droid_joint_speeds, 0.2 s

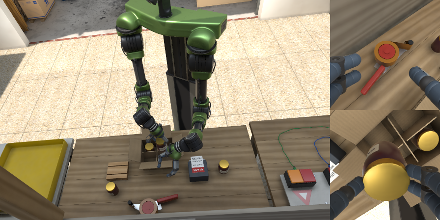R joints -38 9 115 33 -98 145, 380 97 1060, -11 -1 -99, -4 -100 1, 49, tips 0 -33 145, 12 32 146, -12 34 147. L joints 20 -3 123 58 -98 60, 540 231 1092, 71 -16 -68, -22 -98 0, 60, tips 0 39 146, 12 -38 146, -12 -38 146. Torso joints 744. Base. Camera 955 651 2273, -50 -41 -76, -52 85 -12

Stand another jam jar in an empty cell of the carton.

[-0.02, -0.16, -0.28, -0.02, 0.39, -0.26, 0.73, 0.000, 0.000, 0.000, 0.000, 0.000, 0.000, 0.000, 0.000, 0.000, 0.00, 0.00, 0.00, 0.00, 0.00, 0.00, 0.52, 0.000, 0.000, 0.000, 0.000, 0.000, 0.000, 0.000, 0.000, 0.000, 0.000, 0.000, 0.000, 0.00]
